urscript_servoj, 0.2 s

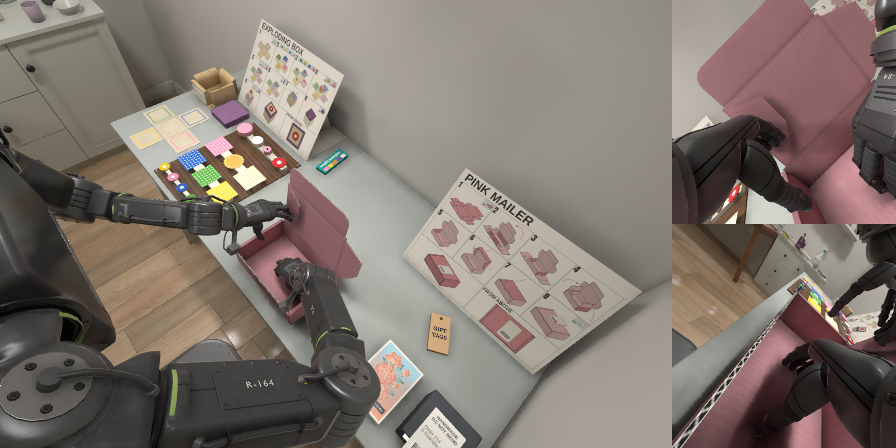R joints 53 31 -100 82 -89 27 131, 416 -41 14, 1 2 -100, 6 100 2, 73, tips 13 -5 105, 18 81 106, 4 81 105, -11 83 102, -23 82 89. L joints 9 26 -48 111 -18 -59 54, 463 67 111, 30 -4 -95, -94 13 -31, 74, tips 13 4 104, 18 -83 105, 3 -82 106, -10 -83 102, -23 -82 89. Torso joints 862. Base. Camera 218 -381 858, 41 39 -82, 74 -67 5
servoj([0.9285, 0.5461, -1.7512, 1.4331, -1.5530, 0.4724, 2.2933]) # right
rq_move(23) # right
set_thumb([0.013, -0.005, 0.105]) # right
set_index([0.018, 0.081, 0.106]) # right
set_middle([0.004, 0.081, 0.105]) # right
set_ring([-0.011, 0.083, 0.102]) # right
set_little([-0.023, 0.082, 0.089]) # right
servoj([0.1484, 0.4456, -0.8423, 1.9390, -0.3215, -1.0300, 0.9465]) # left
rq_move(21) # left
set_thumb([0.013, 0.004, 0.104]) # left
set_index([0.018, -0.083, 0.105]) # left
set_middle([0.003, -0.082, 0.106]) # left
set_ring([-0.010, -0.083, 0.102]) # left
set_little([-0.023, -0.082, 0.089]) # left
set_torso([0.862])
set_base([0.000, 0.000, 0.0000])

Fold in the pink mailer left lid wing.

servoj([0.9093, 0.5398, -1.7421, 1.4051, -1.5226, 0.4740, 2.2462]) # right
rq_move(28) # right
set_thumb([0.013, -0.002, 0.105]) # right
set_middle([0.004, 0.081, 0.106]) # right
set_little([-0.024, 0.083, 0.088]) # right
servoj([0.1539, 0.4434, -0.8432, 1.9338, -0.3181, -1.0285, 0.9433]) # left
rq_move(16) # left
set_thumb([0.013, 0.004, 0.105]) # left
set_index([0.018, -0.086, 0.104]) # left
set_middle([0.004, -0.083, 0.106]) # left
set_little([-0.024, -0.083, 0.089]) # left
